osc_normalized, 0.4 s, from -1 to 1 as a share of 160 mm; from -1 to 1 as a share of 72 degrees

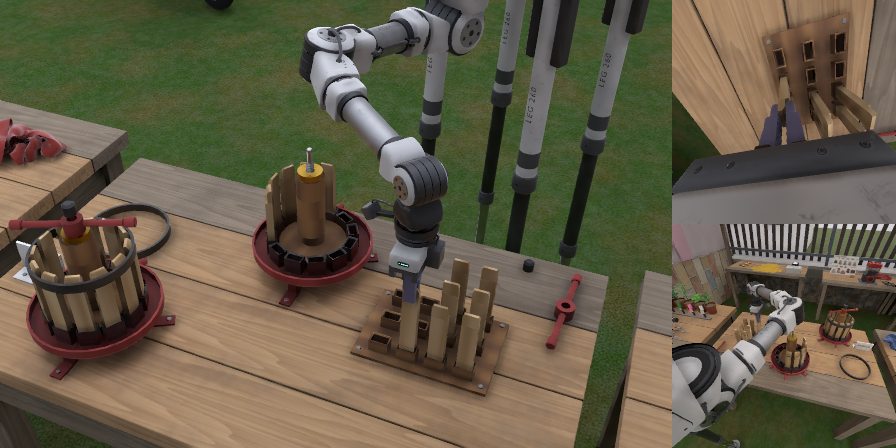R 690 385 169, 0 0 -100, -88 -48 0, 8. Base. Camera 1329 1016 1016, -48 -62 -62, -79 61 -1

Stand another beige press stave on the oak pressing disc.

[0.030, -0.173, 0.300, 0.002, -0.001, 0.184, 1.00, 0.000, 0.000, 0.000]
